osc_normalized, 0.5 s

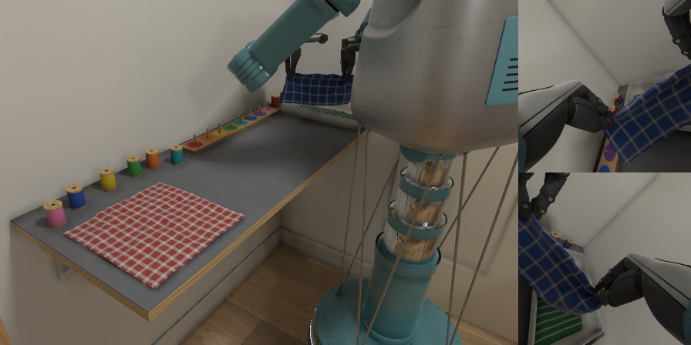R 465 -43 166, 15 -11 -98, 97 -15 17, 0, tips 15 38 125, 21 51 126, 4 51 127. L 518 138 165, 15 -11 -98, -96 24 -17, 0, tips 14 -39 125, 22 -50 126, 6 -50 125. Base. Camera -620 702 461, 82 -33 -47, -36 -93 3

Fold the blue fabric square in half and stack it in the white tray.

[0.050, -0.233, -0.037, -0.053, -0.103, -0.358, 1.00, 0.000, 0.000, 0.000, 0.000, 0.000, 0.000, 0.000, 0.000, 0.000, 0.344, -0.366, -0.036, -0.029, -0.111, -0.410, 1.00, 0.000, 0.000, 0.000, 0.000, 0.000, 0.000, 0.000, 0.000, 0.000, 0.000, 0.000, 0.000]
